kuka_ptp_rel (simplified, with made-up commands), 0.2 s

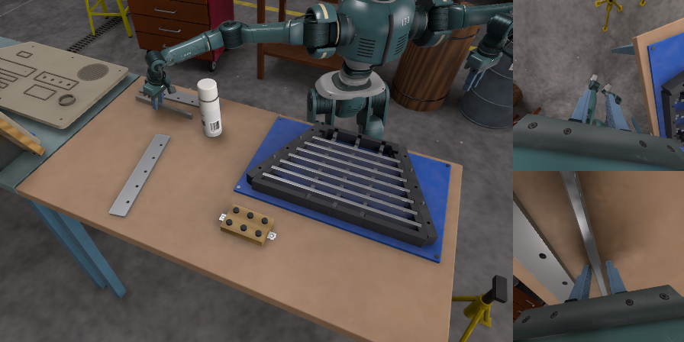R joints 107 118 -106 45 -104 77 -123, -22 -834 19, -12 -16 -98, 80 -60 0, 28. L joints 123 65 -101 129 112 -96 86, 325 246 209, 0 0 -100, 38 -92 0, 28. Torso joints 468. Base. Camera 1193 -654 936, -65 12 -75, 18 98 0

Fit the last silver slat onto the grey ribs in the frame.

R: PTP_REL {A1 0.09, A2 -0.09, A3 -0.14, A4 -0.21, A5 0.06, A6 -0.07, A7 -0.10}
